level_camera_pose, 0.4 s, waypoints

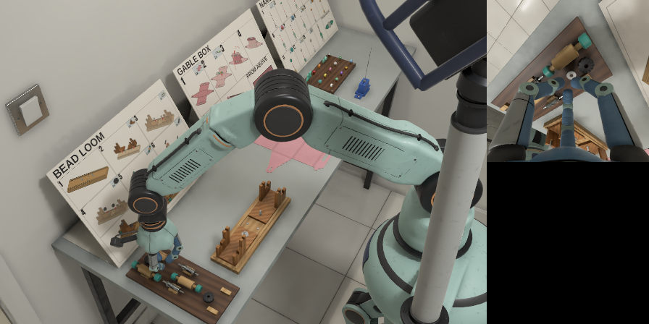R -200 1027 693, 1 100 0, 19 -1 98, 12, tips 0 -14 146, 12 7 147, -12 7 147. Base. Camera 1070, 0 71 71, 100 0 0
R450757423501600500519499598012t500500500i500500500m500500500 B500500500

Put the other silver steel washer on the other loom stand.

R450760423501600501510499599012i499500500
